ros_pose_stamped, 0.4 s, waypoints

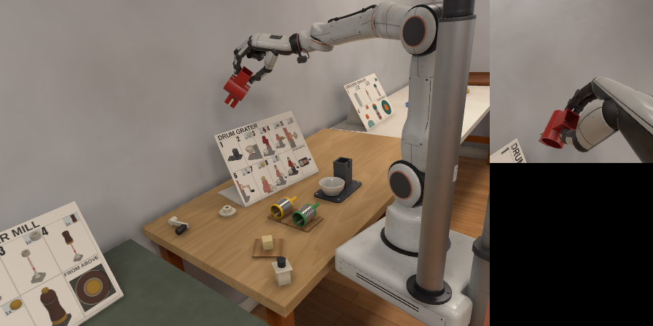R 685 48 1309, 66 25 -71, 52 53 67, 37, tips 21 35 177, 34 93 178, 9 94 178, -14 60 79, -31 59 72. Base. Camera -344 793 1480, 77 -52 -37, -59 -80 -11
pose: {position: {x: 0.6852, y: 0.0482, z: 1.3095}, orientation: {x: 0.399, y: 0.833, z: 0.277, w: 0.263}}
gripper: {position: 0.0371}
thumb: {thumb_x: 0.0213, thumb_y: 0.0354, thumb_z: 0.1767}
index: {index_x: 0.0336, index_y: 0.0933, index_z: 0.1783}
middle: {middle_x: 0.0088, middle_y: 0.0941, middle_z: 0.1780}
ring: {ring_x: -0.0143, ring_y: 0.0600, ring_z: 0.0794}
little: {little_x: -0.0311, little_y: 0.0594, little_z: 0.0719}
base: {forward: 0.0000, left: 0.0000, turn_left: 0.000}

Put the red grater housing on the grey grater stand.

pose: {position: {x: 0.6278, y: -0.0496, z: 1.2809}, orientation: {x: 0.207, y: 0.934, z: 0.200, w: 0.211}}
gripper: {position: 0.0223}
thumb: {thumb_x: 0.0239, thumb_y: 0.0614, thumb_z: 0.1697}
index: {index_x: 0.0317, index_y: 0.0787, index_z: 0.1743}
middle: {middle_x: 0.0082, middle_y: 0.0818, middle_z: 0.1737}
ring: {ring_x: -0.0146, ring_y: 0.0604, ring_z: 0.0792}
little: {little_x: -0.0302, little_y: 0.0590, little_z: 0.0725}
base: {forward: -0.0001, left: 0.0000, turn_left: 0.000}
